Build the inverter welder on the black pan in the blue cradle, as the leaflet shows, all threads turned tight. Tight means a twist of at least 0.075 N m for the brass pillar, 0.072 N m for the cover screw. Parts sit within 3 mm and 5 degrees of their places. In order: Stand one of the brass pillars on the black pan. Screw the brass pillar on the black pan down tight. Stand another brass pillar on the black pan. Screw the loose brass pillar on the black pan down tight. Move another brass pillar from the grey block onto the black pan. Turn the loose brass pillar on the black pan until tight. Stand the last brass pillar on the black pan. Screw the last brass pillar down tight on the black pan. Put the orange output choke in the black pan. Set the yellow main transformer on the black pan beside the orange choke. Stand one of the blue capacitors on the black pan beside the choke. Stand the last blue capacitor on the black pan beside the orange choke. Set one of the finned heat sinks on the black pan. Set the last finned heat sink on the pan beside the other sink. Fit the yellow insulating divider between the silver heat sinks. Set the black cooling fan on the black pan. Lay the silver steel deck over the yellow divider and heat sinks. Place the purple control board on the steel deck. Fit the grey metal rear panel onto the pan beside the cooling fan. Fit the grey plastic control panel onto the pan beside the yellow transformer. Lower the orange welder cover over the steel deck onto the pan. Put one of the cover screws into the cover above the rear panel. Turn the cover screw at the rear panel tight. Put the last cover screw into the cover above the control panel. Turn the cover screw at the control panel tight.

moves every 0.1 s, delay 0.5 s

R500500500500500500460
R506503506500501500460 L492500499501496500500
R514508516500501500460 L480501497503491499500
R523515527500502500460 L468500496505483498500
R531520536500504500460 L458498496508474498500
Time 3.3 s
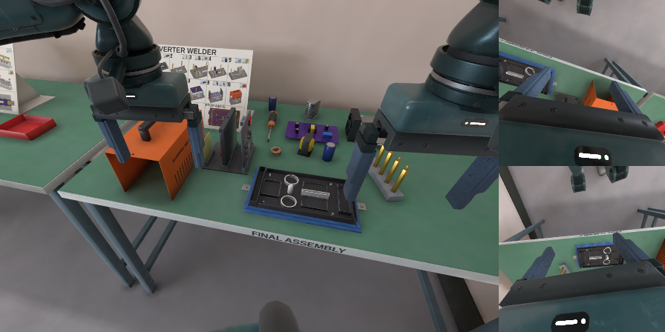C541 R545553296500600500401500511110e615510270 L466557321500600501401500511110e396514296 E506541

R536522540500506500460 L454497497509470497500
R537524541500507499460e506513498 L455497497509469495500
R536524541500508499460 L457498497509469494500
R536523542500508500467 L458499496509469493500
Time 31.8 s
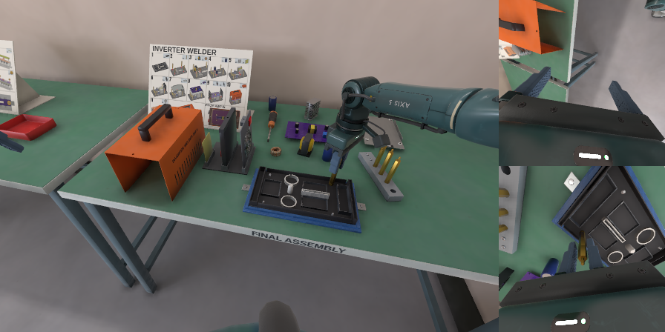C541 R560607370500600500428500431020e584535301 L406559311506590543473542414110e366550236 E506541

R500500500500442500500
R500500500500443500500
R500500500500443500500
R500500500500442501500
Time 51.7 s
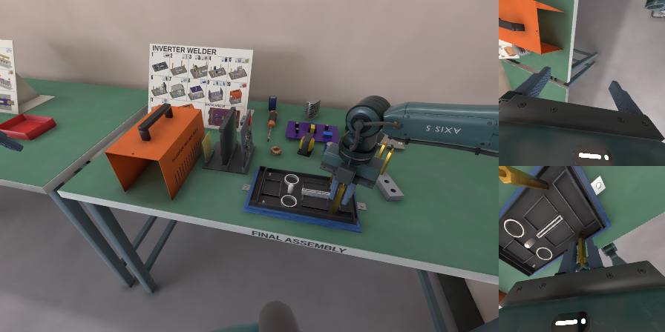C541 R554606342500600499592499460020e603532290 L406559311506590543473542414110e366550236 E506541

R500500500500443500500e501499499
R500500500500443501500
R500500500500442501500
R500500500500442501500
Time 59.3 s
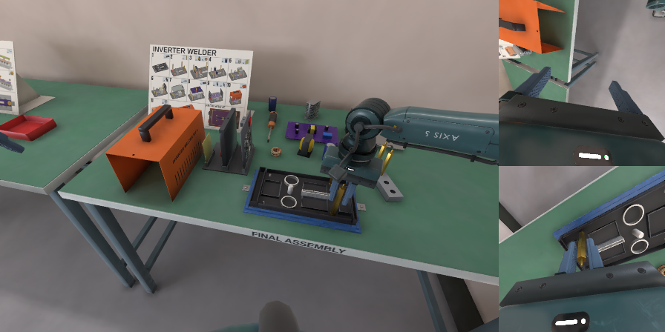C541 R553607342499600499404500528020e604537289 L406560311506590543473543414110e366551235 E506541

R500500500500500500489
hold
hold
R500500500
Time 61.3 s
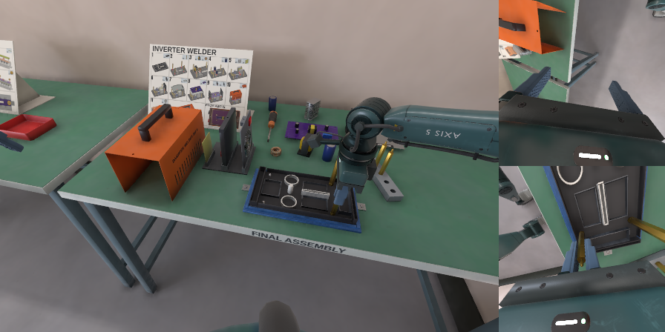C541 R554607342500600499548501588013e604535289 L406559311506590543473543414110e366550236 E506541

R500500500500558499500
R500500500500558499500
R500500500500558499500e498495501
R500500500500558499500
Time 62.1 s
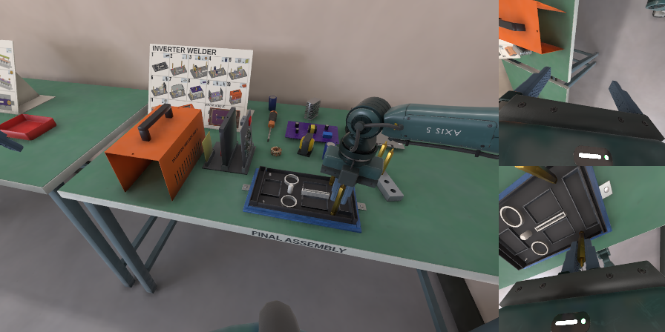C541 R553607342500600499584500446012e604533290 L406559311506590543473543414110e366550236 E506541

R500500500499545500510
R500500500499522500508
hold
hold
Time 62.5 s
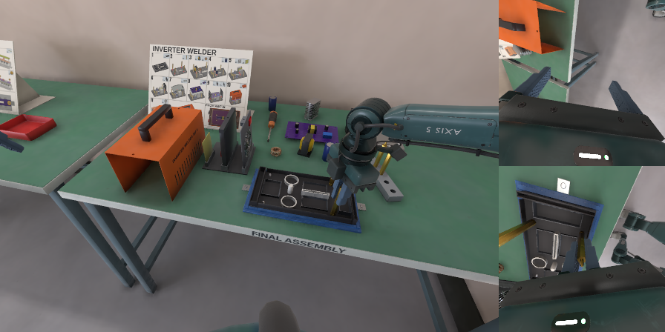C541 R553607342500600499502499400012e603531290 L406559311506590543473543414110e366550236 E506541

R500500500500487500500
R500500500500464501500
R500500500500447501500
R500500500500443500500
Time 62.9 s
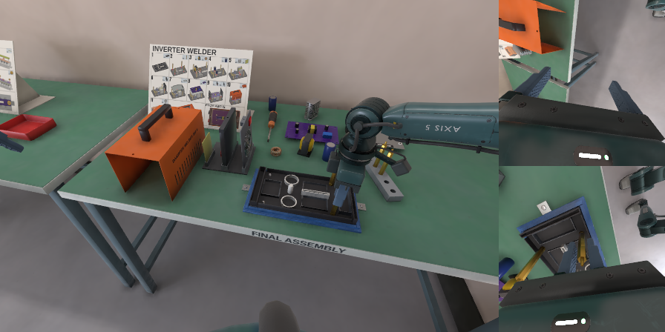C541 R554607342500600499461499408020e602530290 L406559311506590543473543414110e366550236 E506541

R500500499500442500500
R500500500500442501500e501500499
R500500500500442501500
R500500500500443501500
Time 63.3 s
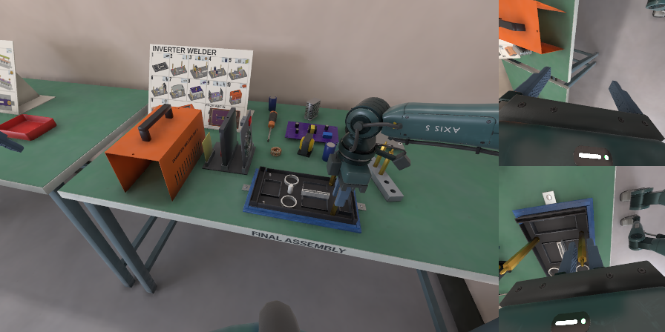C541 R553607342499600499507499400020e603531290 L406559311506590543473543414110e366550236 E506541

R500500500500442501500
R501500500500442500500
R500500500500442500500
R500500500500443501500e500500500
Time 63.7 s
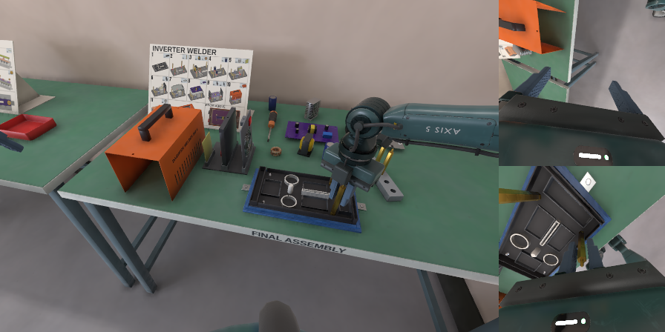C541 R553606342500600499581500441020e603532290 L406559311506590543473543414110e366550236 E506541

R500500500500442501500
R500500500500442501500
R500501500500442501500
R500500501500442501500
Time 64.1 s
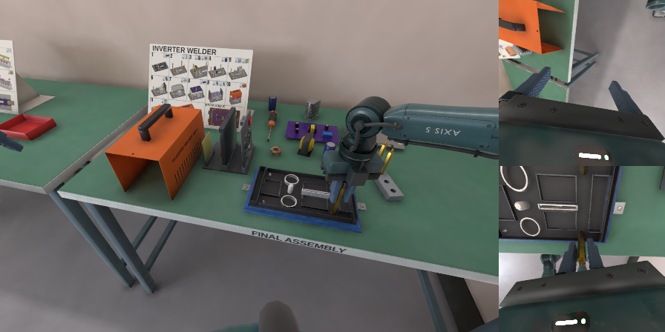C541 R554607342500600499597500524020e603534290 L406559311506590543473543414110e366550236 E506541

R500500500500443500500
R500500500500442500500e500500500
R500500500500442501500
R500500500500442501500
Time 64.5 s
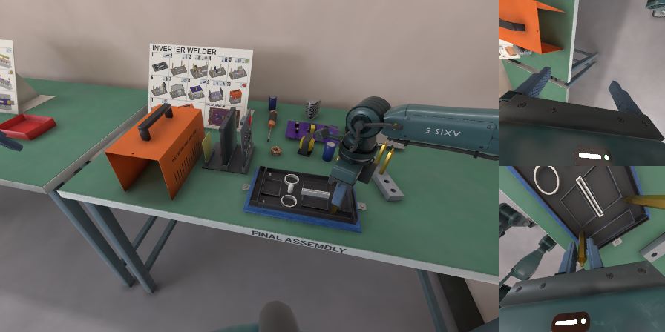C541 R554606342500600499544501590020e604535289 L406559311506590543473543414110e366550236 E506541

R500500500500442501500
R500500500500443500500e500500500
R500500500500443500500
R500500500500442501500
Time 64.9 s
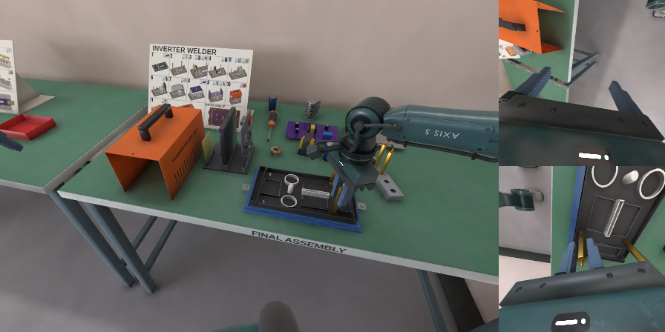C541 R554607342500600499459501591020e604536289 L406559311506590543473543414110e366550236 E506541

R500500500500455501500
R500500500500478500500
hold
hold
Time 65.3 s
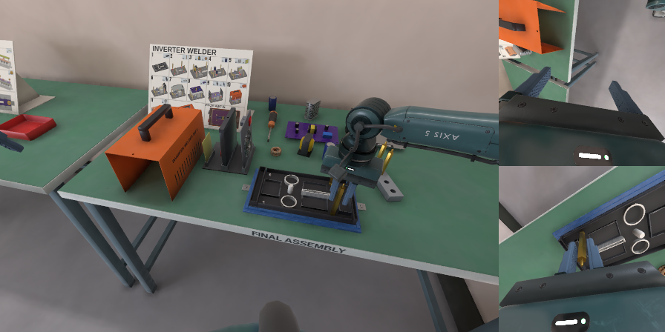C541 R553607342500600499404500528020e604537289 L406559311506590543473543414110e366550235 E506541

hold
R500500500500500500489
hold
hold
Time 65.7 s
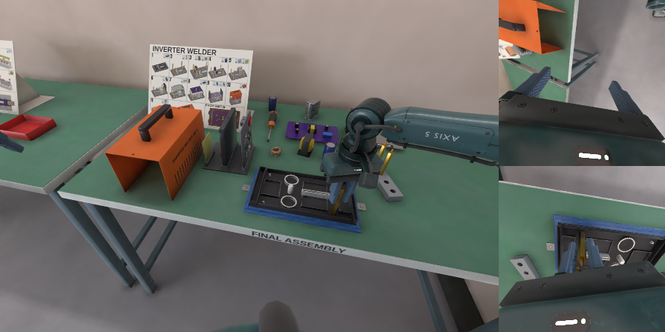C541 R553607342499600499401499487020e604537289 L406559311506590543473543414110e366550235 E506541

hold
R500500500500513500500
R500500500500537500500e500497500
R500500500500553500500 Le500501501
R500500500500557499500
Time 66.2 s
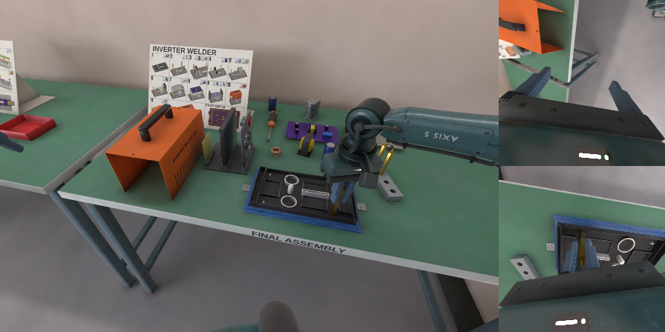C541 R553607342500600499401500487012e604537289 L406559311506590543473543414110e366550235 E506541

R500500500500557499500e499495500
R500500500500558499500
R500500500500558499500
R500500500500558499500
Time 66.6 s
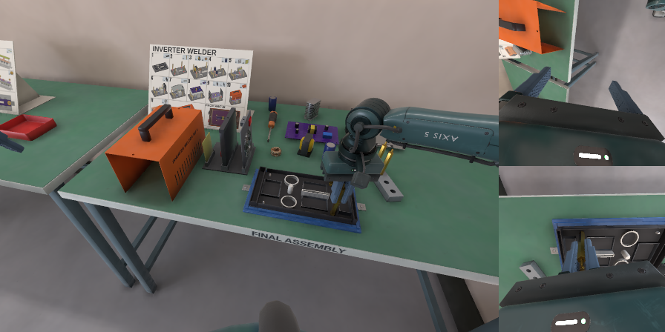C541 R553608342500600499403500523012e604537289 L406560311506590543473543414110e366551235 E506541

R500500500500558499500
R500500500499558499500
R500500500499558499500e498495501
R500500500500558499500
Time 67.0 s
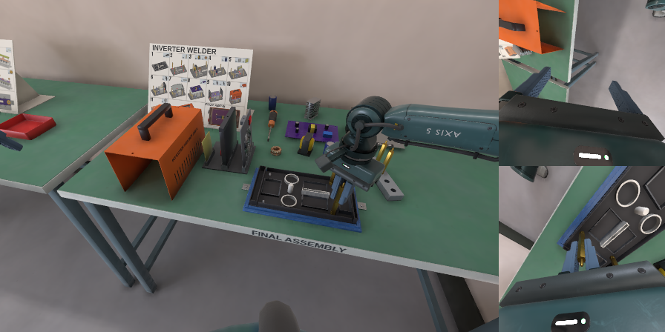C541 R554606342499600499454501589012e604535289 L406559311506590543473543414110e366550236 E506541

R500500500500557499500
R500500500499557500500
R500500500499557500500
R500500500500558499500
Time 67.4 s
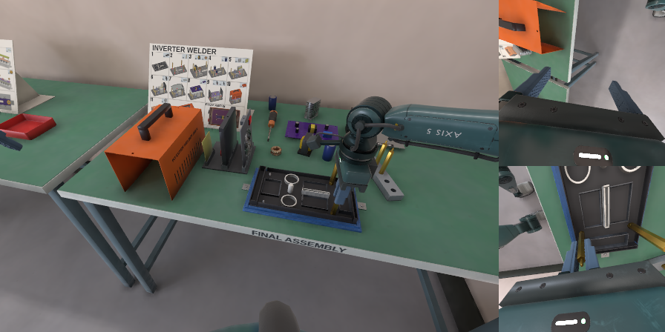C541 R553606342499600499539501592012e604534289 L406559311506590543473543414110e366550236 E506541

R500500500500558499500e498494501
R500500500500558500500
R500500500500558500500
R500500500499558499500
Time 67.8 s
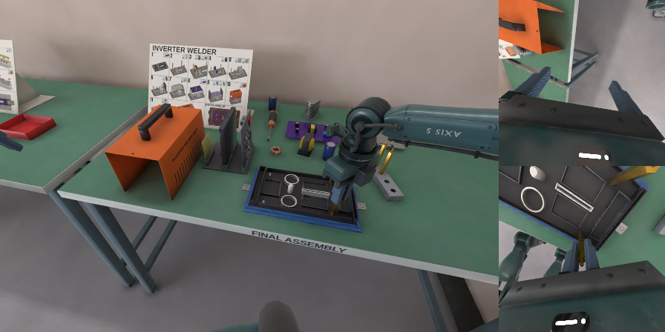C541 R554607342499600499595501530012e604534289 L406559311506590543473543414110e366550236 E506541

R500500500499558499500
R500500500500557499500e497493501
R500500500500558499500
R500500500499558499500
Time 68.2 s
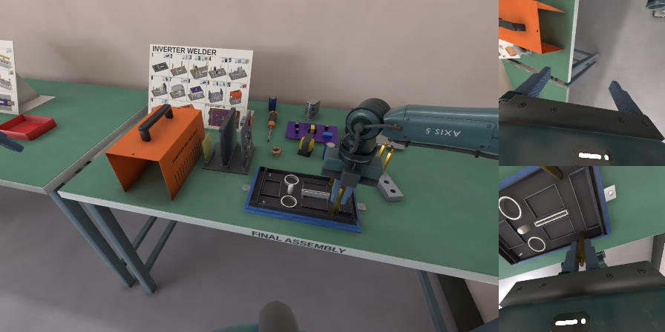C541 R554607342499600499584500446012e604533290 L406559311506590543473543414110e366550236 E506541

R500500500499545499508
R500500500500522500500
hold
hold
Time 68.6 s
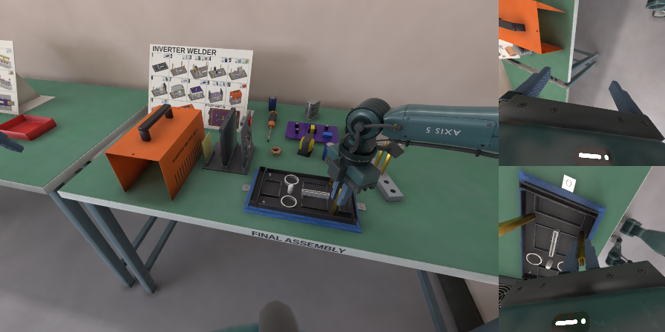C541 R553607342499600500513500401012e603530290 L406559311506590543473543414110e366550236 E506541

R500500500499486500500
R500500500499463500500
R500500500500448500500
R500500500500443500500
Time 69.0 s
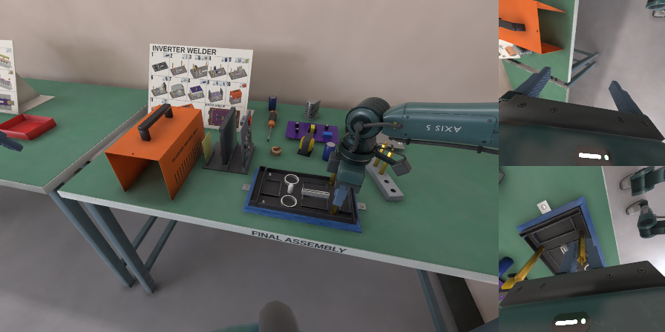C541 R554607342499600500461499408020e603530290 L406559311506590543473543414110e366550236 E506541

R500500499500442501500e501502500
R500500500500442501500
R500500500500443501500
R500501500500443500500
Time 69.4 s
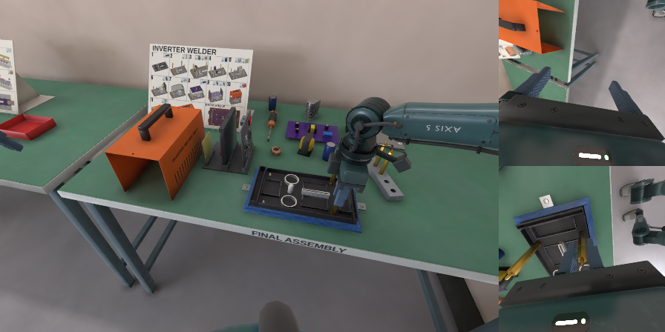C541 R553607342500600499497499400020e603531290 L406559311506590543473543414110e366550236 E506541

R500500500501442500500
R500500500500442501500
R501500500500442501500e500500500
R500500500500443501500
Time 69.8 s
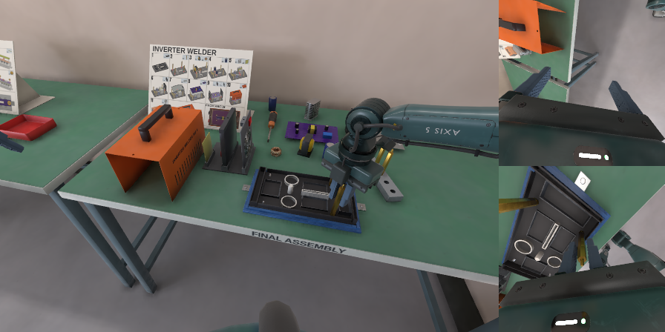C541 R553607342499600499567499425020e603532290 L406560311506590543473543414110e366551236 E506541

R500499500500442501500
R500500500500442500500
R500500500500443500500
R500500500500442501500
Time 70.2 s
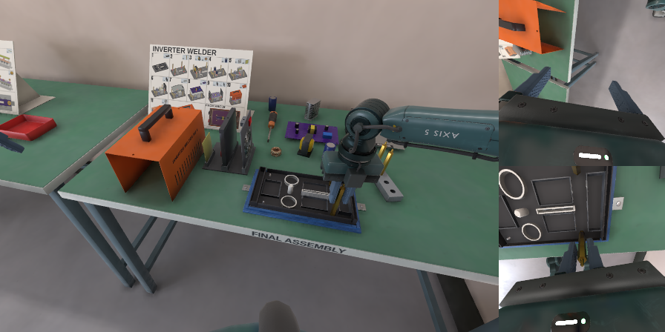C541 R554607342500600499599500514020e604534290 L406559311506590543473543414110e366551236 E506541

R500500500500442501500e500499500
R500500500500443501500
R500500500500442501500
R500501500500442500500
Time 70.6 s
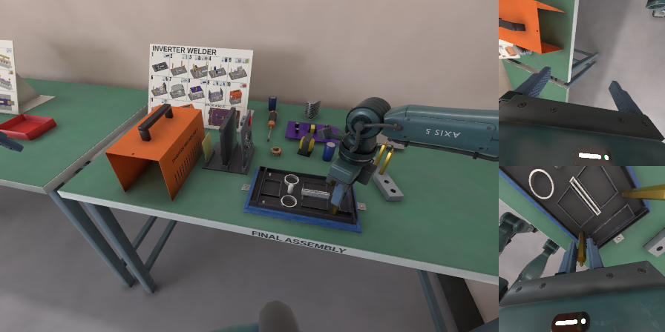C541 R554607342500600499562501578020e604535289 L406559311506590543473543414110e366550236 E506541

R500500500500442500500
R500500500500442500500
R500500500500443501500
R500500500500442501500e500499500
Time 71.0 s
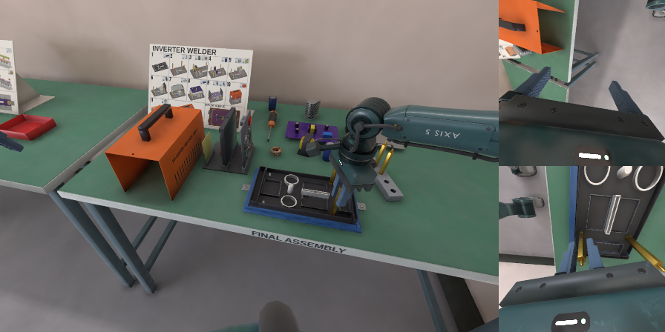C541 R553607342499600499470501595020e604536289 L406559311506590543473543414110e366550236 E506541

R501500500500455500500
R500500500500478500500
hold
hold
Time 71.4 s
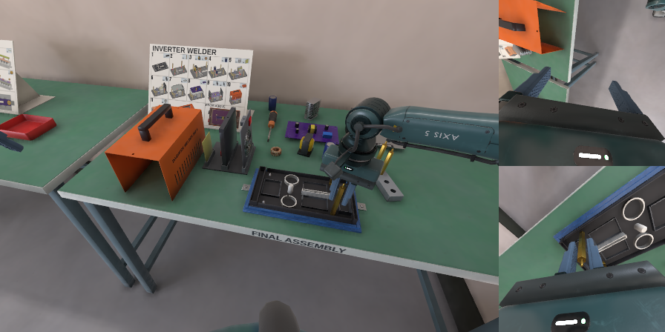C541 R553607342500600499407500538020e604537289 L406559311506590543473543414110e366550236 E506541

hold
R500500500500500500489
hold
hold
